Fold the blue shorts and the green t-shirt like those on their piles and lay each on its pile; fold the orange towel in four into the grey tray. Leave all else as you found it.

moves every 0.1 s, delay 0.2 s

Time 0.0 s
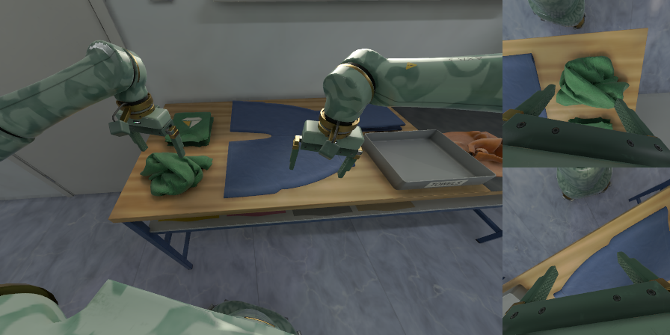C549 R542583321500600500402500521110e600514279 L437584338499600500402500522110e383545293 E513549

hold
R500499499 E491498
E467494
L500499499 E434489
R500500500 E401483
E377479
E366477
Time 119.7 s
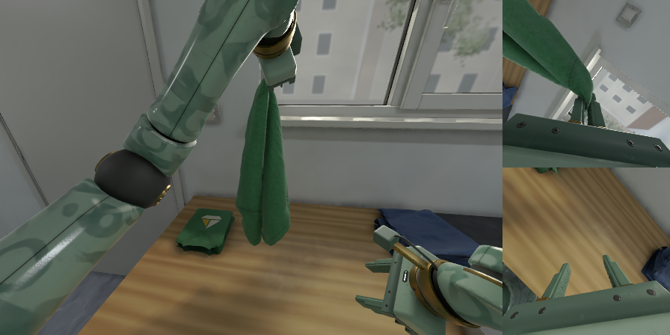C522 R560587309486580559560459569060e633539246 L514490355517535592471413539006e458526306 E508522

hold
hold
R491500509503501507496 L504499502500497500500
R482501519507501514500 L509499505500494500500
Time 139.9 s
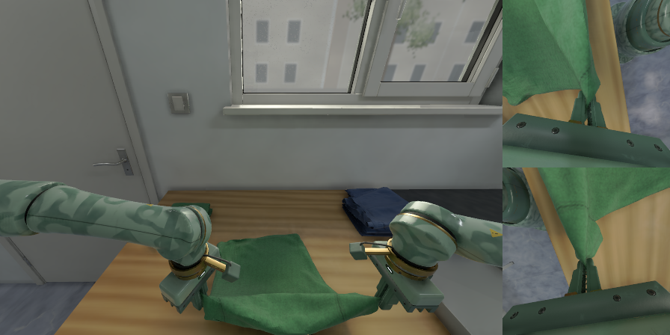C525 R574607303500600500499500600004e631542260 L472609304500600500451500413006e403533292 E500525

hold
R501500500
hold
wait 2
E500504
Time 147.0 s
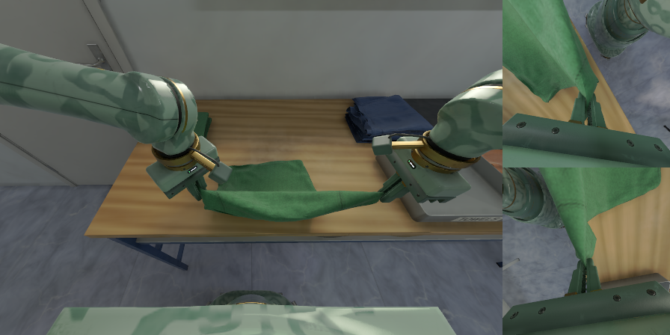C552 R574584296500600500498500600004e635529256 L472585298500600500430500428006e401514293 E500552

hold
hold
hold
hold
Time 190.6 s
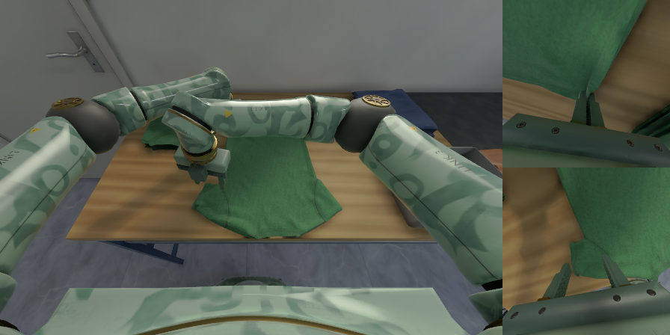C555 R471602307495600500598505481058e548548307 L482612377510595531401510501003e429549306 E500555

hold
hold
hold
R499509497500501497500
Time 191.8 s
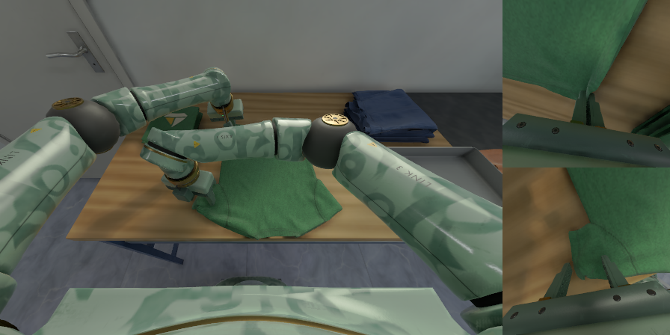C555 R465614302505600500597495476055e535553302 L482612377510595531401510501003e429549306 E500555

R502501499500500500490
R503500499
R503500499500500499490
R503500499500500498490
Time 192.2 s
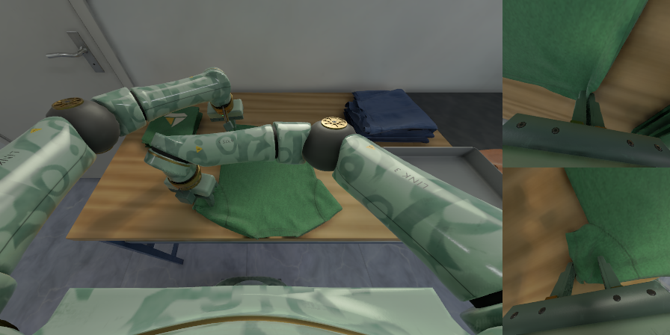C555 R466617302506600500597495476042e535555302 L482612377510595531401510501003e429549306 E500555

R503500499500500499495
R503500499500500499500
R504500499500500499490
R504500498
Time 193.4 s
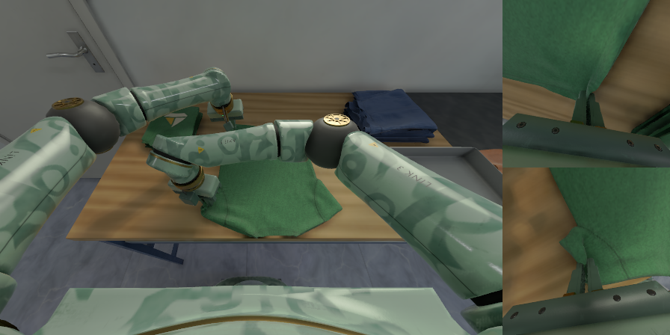C555 R470616301510599500597490476006e536553302 L482612377510595531401510501003e429549306 E500555

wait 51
R504492500500498501500 L501496499501500501500
R507483500500496503500 L502492499
R508477500500496504500 L503491500501500501500
R508477500500496503500 L503491500501500501500
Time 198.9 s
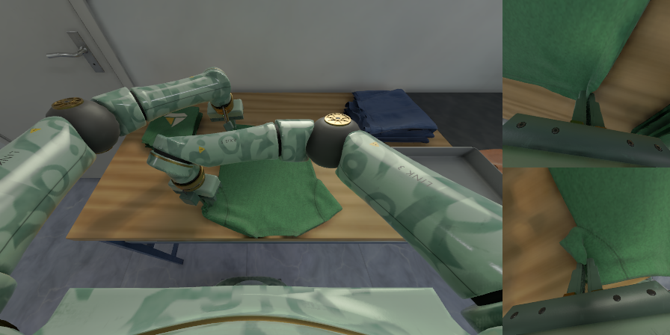C555 R470615301510600500597490477006e537553303 L482612377510595531400510501003e429548306 E500555

R508478500500496503500 L503491499501500501500
R509479499499496503500 L503492499501500502500
R513481500500496503500 L505493499
R518485500500496503500 L507494500501499501500
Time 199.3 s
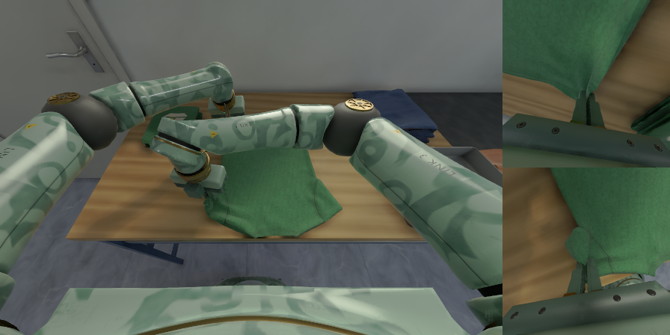C555 R474606301504600501598496483006e543548306 L483608377508594533400508501003e429546306 E500555

R520486499500496504500e526499504 L508494500501499501500
R520486499500496504500 L507495499501500502500
R520487499500496503500 L507495499
R520487499500496503500 L507495499501500501500
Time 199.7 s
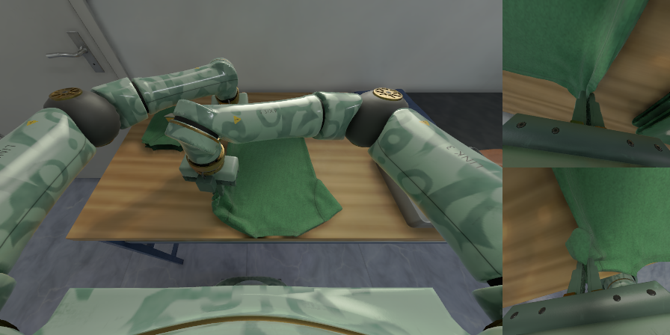C555 R480599301499600500599501489006e553545308 L486606377506594534400507500003e432545307 E500555

R521491500500496503500 L508496499
R523496500500496503500 L509498499501500501500
R524499499500496503500 L509499500501500502500
R525499499500496503500 L509500500502500502500
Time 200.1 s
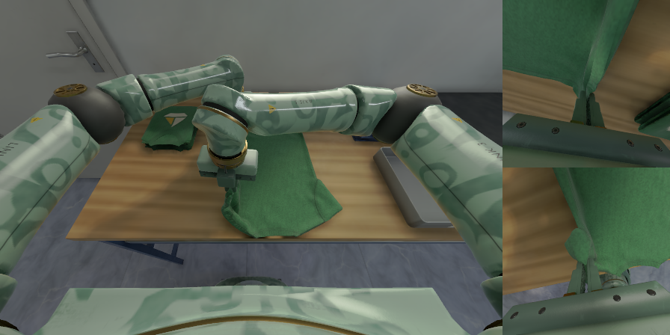C555 R489594301494600501600506495006e564544309 L489604377505594535400505500003e434544307 E500555

R525498499500496503500 L509499500
R524499499500496503500 L509500499501499501500
R522503499500496503500 L508501499
R520508500501496503500 L508503499501500501500
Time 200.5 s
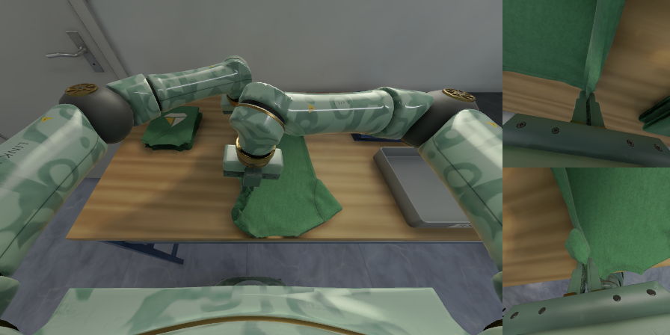C555 R500593301489599500599511501006e578545307 L493604377503593537400503500003e438544308 E500555

R520510500501496503500 L507505499501500502500
R520510499500496503500 L507505500
R519510499500496503500 L507505500501500501500
R518511499501496503500 L507505499501500501500
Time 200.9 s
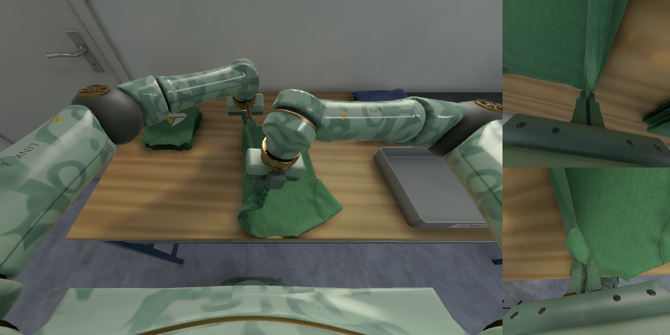C555 R509596301484599500598516507006e590547303 L496605377500593538400501499003e443544308 E500555

R514513500501496503500 L505506499501500501500
R510516500501496504500 L503507499501500502500
R508518500501496504500 L502507500
R507517499501496503500 L503507500501499501500
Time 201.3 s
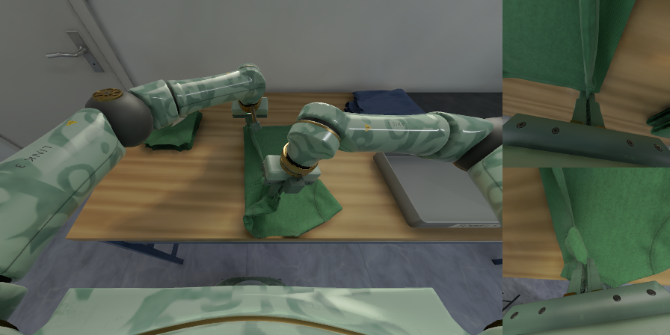C555 R516601301479598500597520513006e600551297 L499608377499592539400499499003e446546307 E500555

R507517499501496503500 L503507499502499501500
R507516500501497503500 L502507499
R504510500501498502500 L501504499501500501500
L500501500
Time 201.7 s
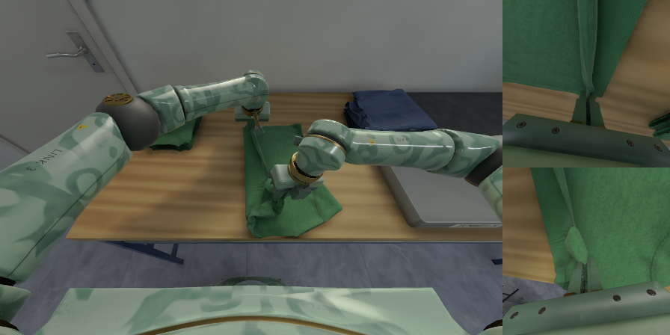C555 R520609301474597500595525519006e606556292 L500611377497591540400497498003e449547307 E500555

hold
hold
hold
R501502500 L504502499
R502504500500500500508 L507503499500500500510
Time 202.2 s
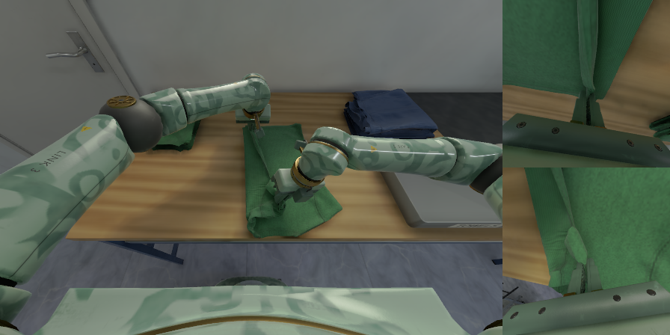C555 R521612301473596500594527521006e607557290 L500612377496591541400497498003e449548307 E500555

R504503500500500497500 L508502500500500500509
R506501500500500494515 L506500500500500499517
R506499500500500492500 L506500499
R507499500500500491514 L506500499500501499512
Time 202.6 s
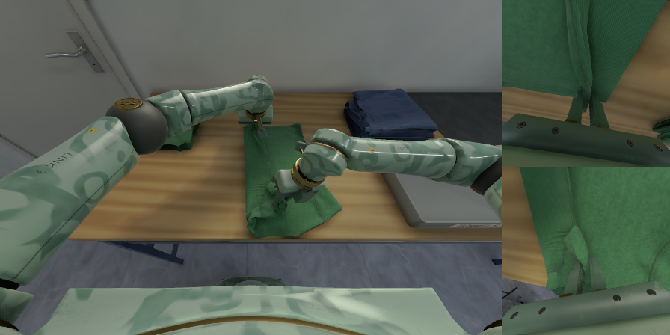C555 R522613301474597500594525521014e607557290 L502613377496591541400497498012e452549306 E500555

R507499500500500491500 L507499500500501499500
R507499500500500492514 L507499500500500498513
R507498500500500492500 L507500499
R507499500500500492500 L506500499500500499500
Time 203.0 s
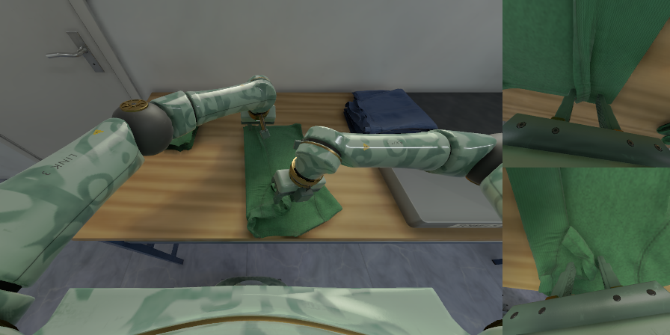C555 R524613302486599500597513521041e604554294 L505613377498591541400498499037e454549306 E500555

R509499500500500494500 L507499499501501499500
R512499500500500497500 L508499500501501498500
R515499500 L509499500502500498500
R515500500500500499500 L509499499
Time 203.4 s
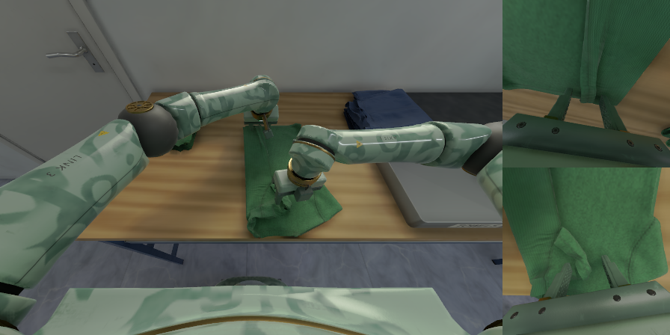C555 R528612302497600500598503521055e602551296 L508613377500591541400500499050e456550305 E500555

R514499500500500498500 L509499499502500499500
R513499500500500498500 L508499500
R508499500 L505499500501500499500
hold
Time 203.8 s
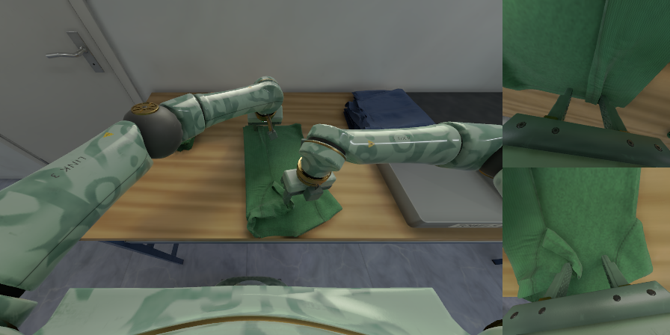C555 R534612302499600500598501521055e606549294 L512613377502590543400502500050e459550305 E500555

hold
hold
hold
hold
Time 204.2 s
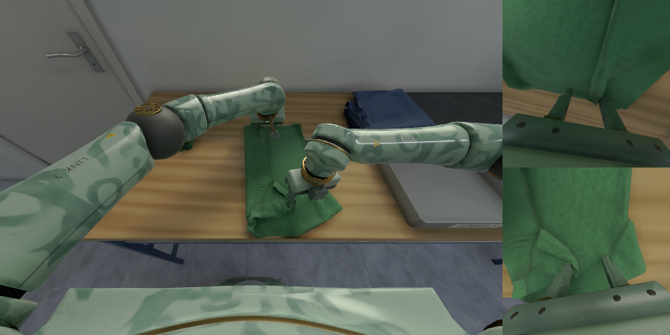C555 R536612302500600500598500521055e608548293 L513613377503590544400503500050e460550304 E500555

L500499499
Le499496501
hold
hold
hold
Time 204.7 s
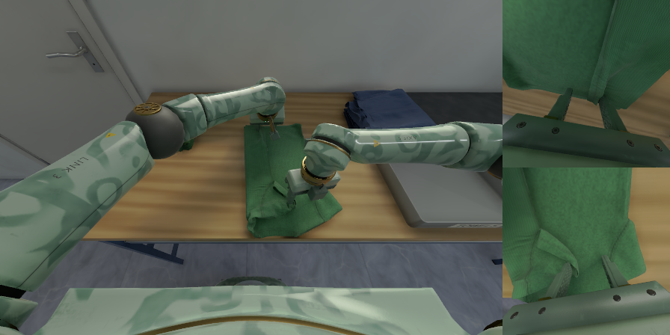C555 R536612302500600500598500521055e608548293 L513613377503590544400503500050e459549305 E500555

hold
R505500500 L505499500501501498500
R511500501 L510499500502501497500
R514500502 L513499499502501497500
R513497502 L512497498502501497503
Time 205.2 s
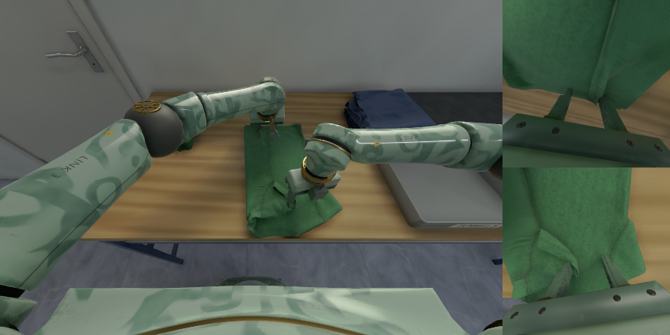C555 R537612302500600500598500521055e608548292 L514613377504589545400504500050e459549305 E500555

R510486502500501500500 L504485496500500498500
R508475502 L495471493498500500500
R507469501500502499500 L491464492497500501500
R508470504501503499500 L490466489496500501500
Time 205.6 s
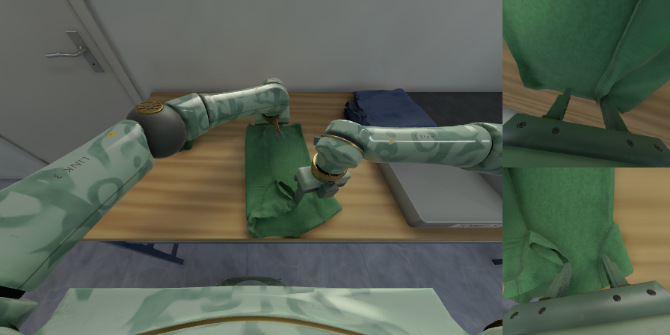C555 R542610303499600500598501521055e613546289 L518610376508588546400508501053e459548305 E500555

R510479517502503501500 L486476478494500501500
R512489531503503502500 L481488467492500501500e468485505
R513493538504503502500 L479494462491500501500
R514493539505503502500 L478495460490501501500
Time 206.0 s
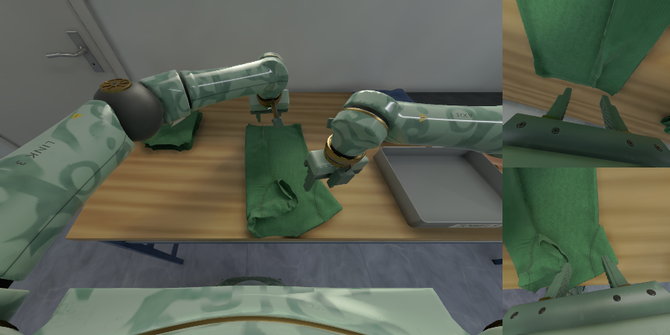C555 R546598307499600501599501517055e616540287 L514597371507591541400507501053e450541307 E500555

R514494539505503502500 L478495460490501501500
R514494539505503502500 L479495460490500501500
R514493539506503501500 L479495460490500501500
R511494539506503501500 L481495460490500502500
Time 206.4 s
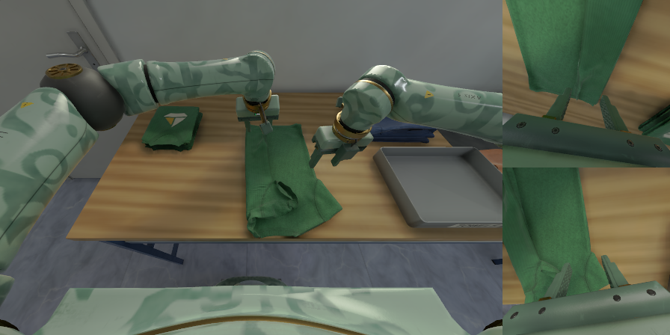C555 R552596324496600507599503513055e618538285 L505595355506595529400507500053e436536308 E500555

R498497542504503501500 L493498458492498502500
R484501546503504501500 L506502456493495502500
R476504547504504501500 L514505454493494502500
R475504547504504501500 L515504454493494502500
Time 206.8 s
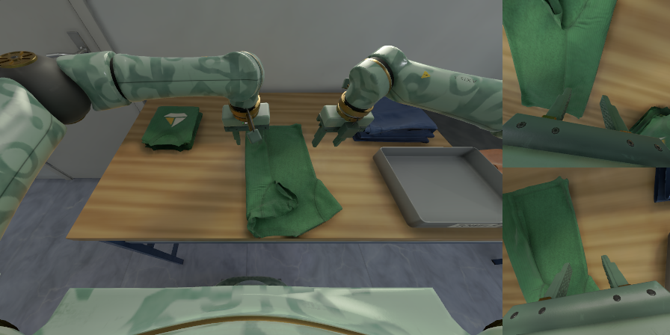C555 R555594341495599514600504509055e615538288 L499593338505598518400505498053e427532307 E500555

R475503547504504501500 L515504454493493502500
R474503545504503501500 L516504457494493502503
R471506533504502500500 L524506468495494501500
R468508519504501500500 L533507481496495500500
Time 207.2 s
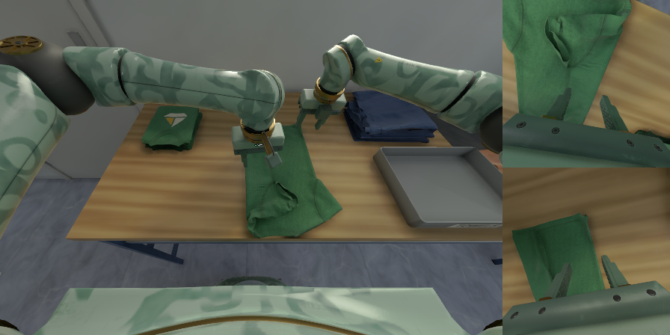C555 R546595361494598518600505503055e599540299 L505595319501600509401502488053e433528308 E500555

R466509513 L537507487497495500500
R465509512503500500500 L537507489497495500504e536509497
R465509511503500500500 L537507489497495499500
R468509510503500500500 L534507490498495499500
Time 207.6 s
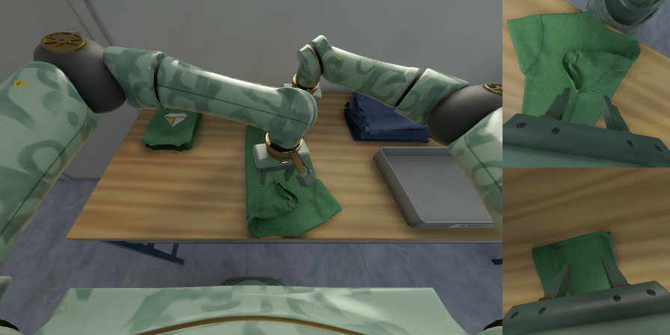C555 R533599372494597522600505501055e584542306 L518598309499600503402500480056e447528308 E500555

R480505507 L522504494
L508501497500499499500
hold
hold
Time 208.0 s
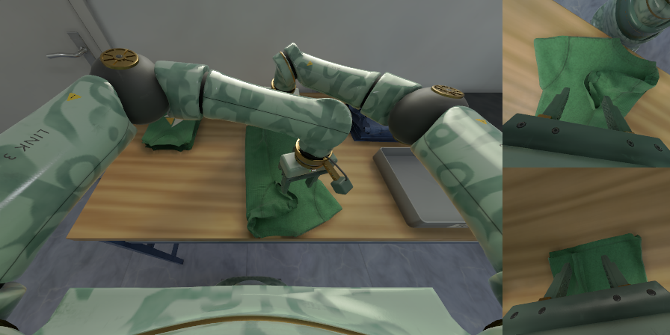C555 R521602376495597525600505501055e571544308 L531601306499600500404499474060e460531306 E500555

R499500499 L500500500500500500500
hold
hold
R499500499
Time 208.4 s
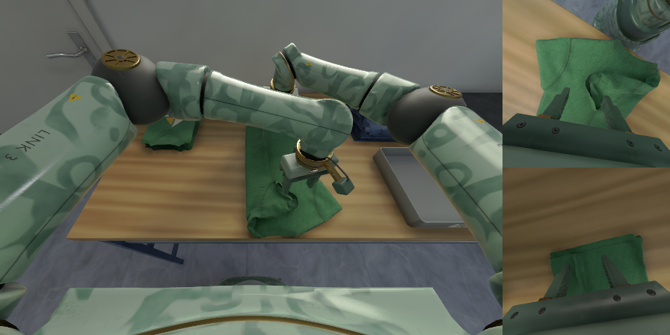C555 R520602376495597525600505501055e571544308 L531601306500600500404500473060e460532306 E500555

hold
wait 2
B500496500
B500486500
B500472500
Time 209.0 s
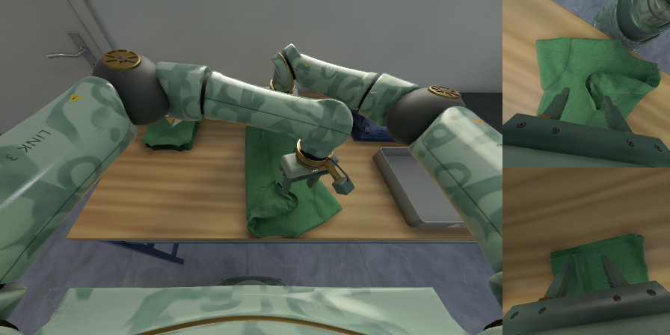C555 R520603376494597525600505502055e571544308 L531601306500600500404500473060e460532306 E500555

B501461499
B501456499
B500458499
B500465500
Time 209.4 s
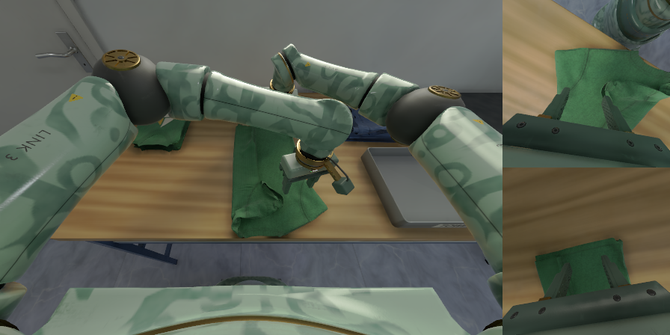C555 R520603376495597526600505501055e569544308 L531601306500600500404500473060e458532306 E500555

B500478500
hold
L497499500
hold
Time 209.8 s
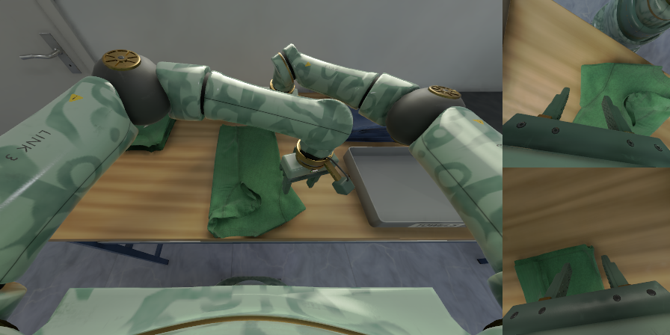C555 R520603376494597525600506502055e570544308 L531601306500600500404500473060e459532306 E500555

hold
hold
hold
hold
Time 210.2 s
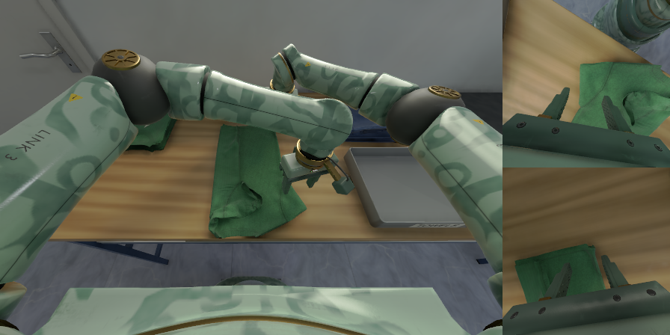C555 R520603376494597525600505501055e571544308 L531601306500600500404500473060e460532306 E500555

hold
hold
R503509501500500500497 L503510495500497501496
R505518502500500500493 L505521491500495503492
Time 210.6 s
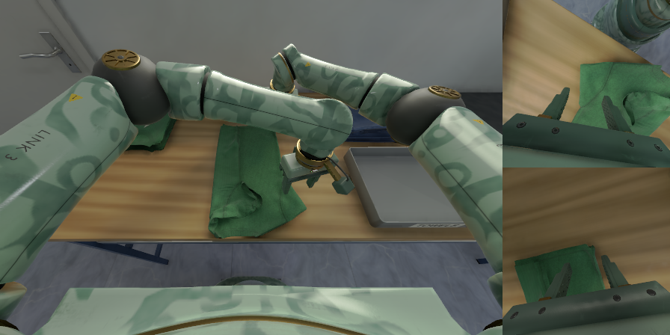C555 R520603376494597525600505501055e571544308 L531601306500600500404500473060e460532306 E500555

R506522502 L507525490500494504500
R506520502501500500500 L506524490500494503500
R503516501 L504519493500497502500
R501512500 L501513497
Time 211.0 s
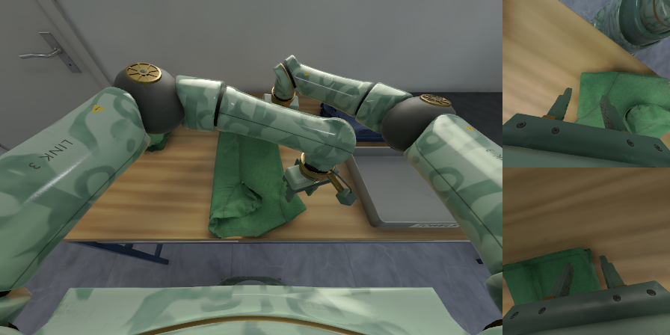C555 R522610377494597525600505501048e571548307 L533610302496600500406496467052e465535304 E500555

R500509499 L500510500
R500508500500500500494 L500509500500500500493
R499505500 L499506499
R497502499500500501492 L497502499500500500487
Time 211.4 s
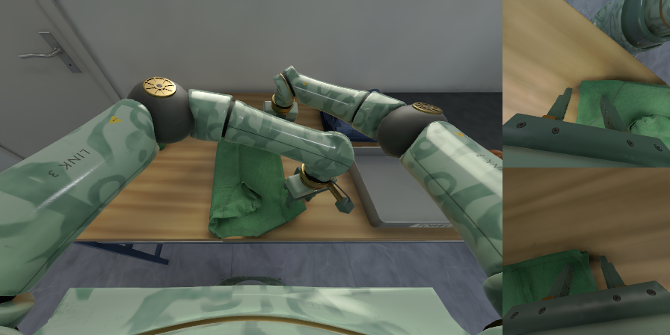C555 R523615377495596526600505502048e571551307 L534616301494600500406495465052e468539303 E500555

R497500499 L497502499
R498500500500500501494 L497502499500500501490
R497500500 L496502498500500501490
R497500500500500501494 L497502499501500501496
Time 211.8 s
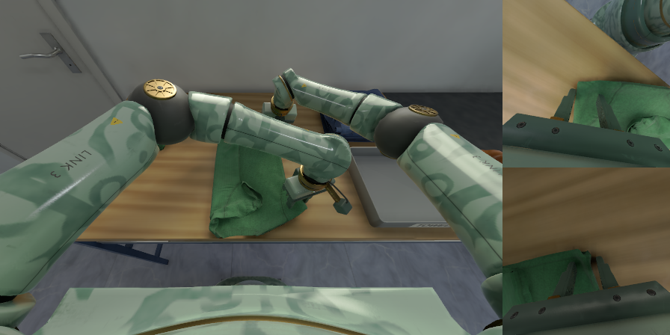C555 R522616377494596526600506502031e570552307 L533617301494600500406494465031e468539303 E500555

R496500500 L497502499
R497500500500500502490 L497502498500500501490
R497500500500499502490 L496502498
R498500500500499501497 L496503499500500501497
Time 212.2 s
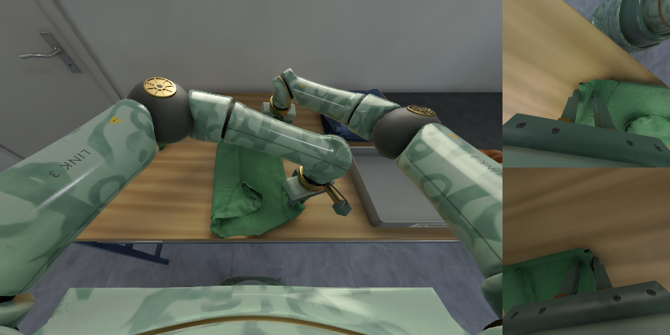C555 R520616377492596526600507502016e569552307 L532616301492600500407493465017e468539304 E500555

R497500500 L496503499
R497500500500500501495 L496503499500500501493
R497500500 L495503499500500502493
R497500500500500501503 L496503499
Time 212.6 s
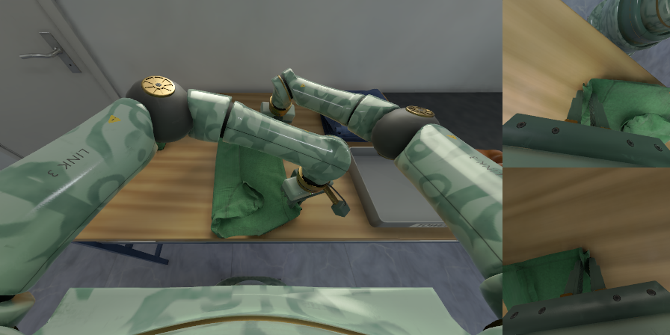C555 R519616377491596526600509502007e569553307 L531616300491600500407492465007e467538304 E500555

R498500500500500501495 L497503499
hold
hold
hold
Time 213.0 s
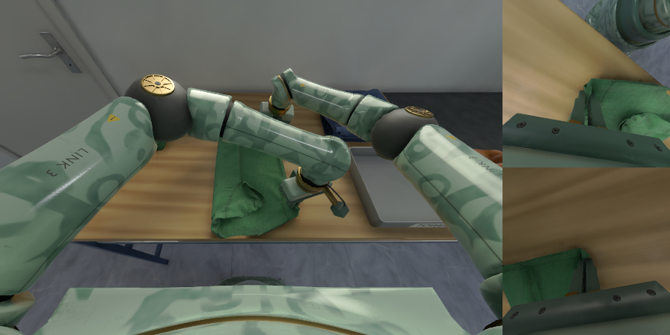C555 R519616377489596525599511502003e569553307 L530616300490599500407490465006e467538304 E500555

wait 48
R498497500501500499500 L496497499500502499500
R497493500501501497500 L494490499500505497500
R496490499501501497500 L493485499500506496500
R496490499501500497500 L493483499499506496500
